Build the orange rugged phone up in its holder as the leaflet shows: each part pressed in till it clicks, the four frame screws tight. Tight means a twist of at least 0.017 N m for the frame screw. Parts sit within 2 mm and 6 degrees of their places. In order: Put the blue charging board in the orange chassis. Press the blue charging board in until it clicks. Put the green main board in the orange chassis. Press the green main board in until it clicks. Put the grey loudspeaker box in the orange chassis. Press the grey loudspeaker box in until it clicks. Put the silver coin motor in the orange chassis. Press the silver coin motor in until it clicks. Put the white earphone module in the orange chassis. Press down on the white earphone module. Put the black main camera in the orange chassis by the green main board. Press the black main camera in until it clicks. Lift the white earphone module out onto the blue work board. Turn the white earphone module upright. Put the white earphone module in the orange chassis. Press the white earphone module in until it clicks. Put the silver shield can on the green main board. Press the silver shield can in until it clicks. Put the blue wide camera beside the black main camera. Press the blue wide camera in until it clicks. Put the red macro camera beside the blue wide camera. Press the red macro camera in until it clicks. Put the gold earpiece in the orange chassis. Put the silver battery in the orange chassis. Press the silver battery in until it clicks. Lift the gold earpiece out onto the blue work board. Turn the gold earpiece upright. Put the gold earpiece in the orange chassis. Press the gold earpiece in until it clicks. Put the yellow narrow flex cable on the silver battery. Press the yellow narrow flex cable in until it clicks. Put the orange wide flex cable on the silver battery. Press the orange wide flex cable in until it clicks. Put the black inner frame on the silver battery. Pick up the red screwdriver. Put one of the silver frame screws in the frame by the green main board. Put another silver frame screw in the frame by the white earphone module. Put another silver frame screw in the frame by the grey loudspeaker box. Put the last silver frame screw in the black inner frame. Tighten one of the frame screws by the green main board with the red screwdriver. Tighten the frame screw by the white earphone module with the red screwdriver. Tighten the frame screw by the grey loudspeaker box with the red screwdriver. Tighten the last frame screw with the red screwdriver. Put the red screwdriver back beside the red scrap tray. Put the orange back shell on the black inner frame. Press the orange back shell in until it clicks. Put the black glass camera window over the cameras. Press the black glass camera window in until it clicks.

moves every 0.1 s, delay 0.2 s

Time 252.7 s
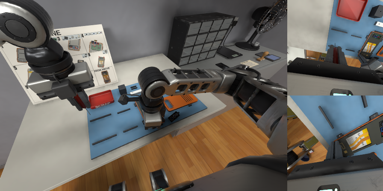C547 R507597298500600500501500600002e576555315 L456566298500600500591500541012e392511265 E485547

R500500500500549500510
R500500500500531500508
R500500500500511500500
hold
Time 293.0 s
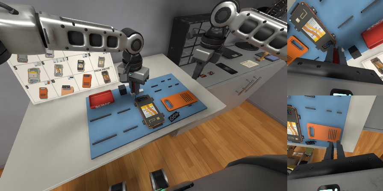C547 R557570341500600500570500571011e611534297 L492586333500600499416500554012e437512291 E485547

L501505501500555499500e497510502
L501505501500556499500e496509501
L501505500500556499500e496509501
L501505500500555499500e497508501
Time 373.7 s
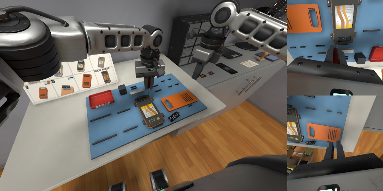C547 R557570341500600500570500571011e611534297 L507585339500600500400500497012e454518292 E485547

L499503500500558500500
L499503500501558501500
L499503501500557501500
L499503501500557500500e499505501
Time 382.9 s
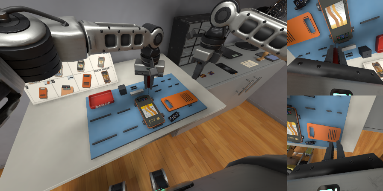C547 R557570341500600500570500571011e611534297 L507584339500600500400500503012e454519292 E485547

L500500500500444499500e501493499
L499500500500443500500
L501500500500447500500
L500503500500468500500
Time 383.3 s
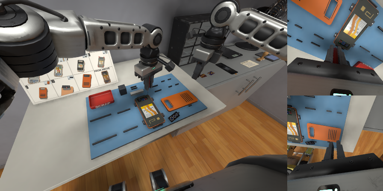C547 R557570341500600500570500571011e611534297 L507584339501600500432500427012e455516292 E485547

L500506500500493500500
L500505500500522500500e501502500
L500503500500545500500e500504501
L499502501501555500500
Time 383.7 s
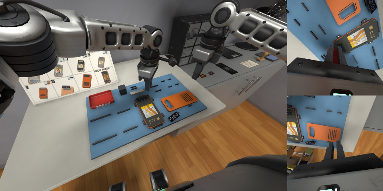C547 R557570341500600500570500571011e611534297 L508585339501600500460500408012e455515292 E485547

L499502501501556500500
L499502501500557500500e500506502
L500502502500557500500
L500502502501557500500
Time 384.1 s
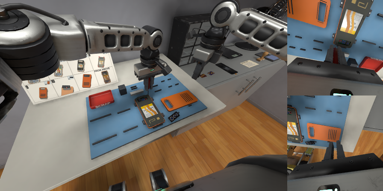C547 R557570341500600500570500571011e611534297 L507585339501600500406500466012e454517292 E485547

L500502501501557500500e498505501
L500502501501557500500
L500502501501557500500
L501502501500558499500e500504501
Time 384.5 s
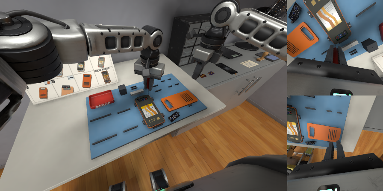C547 R557570341500600500570500571011e611534297 L507586339500600499413500549012e454520293 E485547

L501502501500558499500
L501502501501557500500
L501502501501557500500e499505501
L501502500500557499500
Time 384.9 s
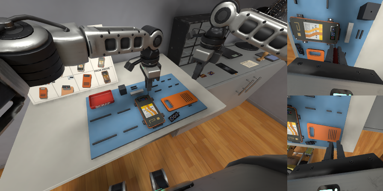C547 R557570341500600500570500571011e611534297 L507586339499600500480500598012e453521293 E485547

L501502500500557499500e499502501
L501502500500557500500
L501502500500557500500
L501502500499557500500
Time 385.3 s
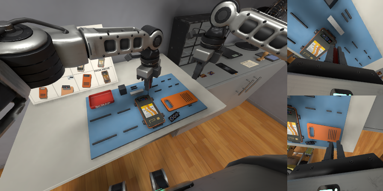C547 R557570341500600500570500571011e611534297 L507585339500600500561500580012e452522293 E485547

L501502499499558500500e500502500
L500502499500558500500
L500502499500553500500
L500502499499533500500
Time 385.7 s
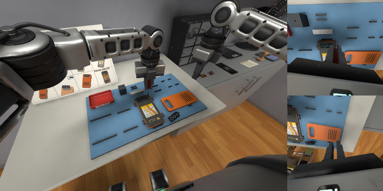C547 R557570341500600500570500571011e611534297 L507586340499600501600501506012e452524293 E485547

L500502499499512500500
hold
hold
L500499499
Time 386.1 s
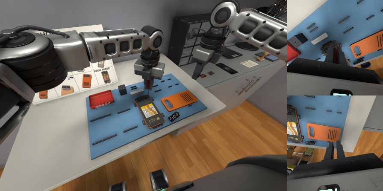C547 R557570341500600500570500571011e611534297 L507586340500600501594500467012e452525293 E485547

L500496499499497500500
L500496500499477500500e502494499
L500498500500455500500
L500499500500445500500
L500500500500444500500
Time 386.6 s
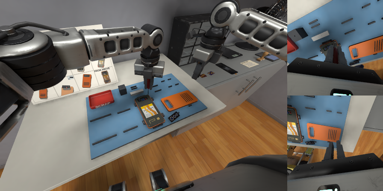C547 R557570341500600500570500571011e611534297 L507584339500600500600500490012e452524293 E485547

L499500500500444500500e501496500
L500500500500443500500
L500499500500443500500e501494499
L500500500500444500500
